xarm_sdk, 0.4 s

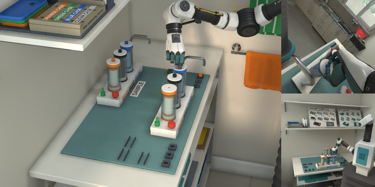R 484 -392 997, 1 2 -100, 33 94 2, 3, tips 17 36 106, 18 62 108, 7 45 63, -10 43 56, -22 41 51. Base. Camera 1285 1123 1889, -33 -79 -51, -92 39 -1
arm.set_servo_cartesian([484.2, -391.9, 996.6, 178.6, 0.1, 160.6])
arm.set_gripper_position(25)
arm.move_thumb(17.3, 35.5, 105.6)
arm.move_index(17.9, 61.9, 107.7)
arm.move_middle(6.6, 44.8, 62.8)
arm.move_ring(-10.1, 42.8, 56.2)
arm.move_little(-21.5, 41.4, 50.9)
base.move(0.0, 0.0, 0.0)

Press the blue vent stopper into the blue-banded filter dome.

arm.set_servo_cartesian([475.3, -400.0, 1030.2, 178.6, 0.1, 160.8])
arm.set_gripper_position(144)
arm.move_thumb(17.3, 25.0, 107.6)
arm.move_index(16.9, 69.1, 107.2)
arm.move_middle(6.6, 43.2, 71.2)
arm.move_ring(-10.1, 40.6, 60.5)
arm.move_little(-21.6, 39.7, 55.5)
base.move(0.1, 0.0, 0.0)
